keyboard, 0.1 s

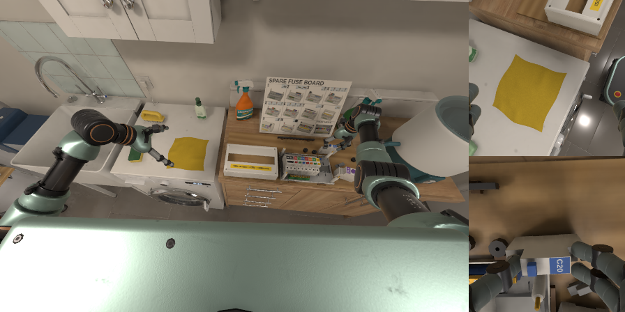R 507 684 438, 0 100 0, 100 0 -7, 46, tips 0 -32 145, 12 31 146, -12 31 146. L -259 503 325, 33 88 34, 29 25 -92, 126, tips 0 75 145, 12 -74 147, -12 -74 147. Base. Camera 760, 0 87 49, 100 0 0

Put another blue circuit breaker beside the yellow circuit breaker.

R> x4 index 0 -4 0 middle 0 -4 0
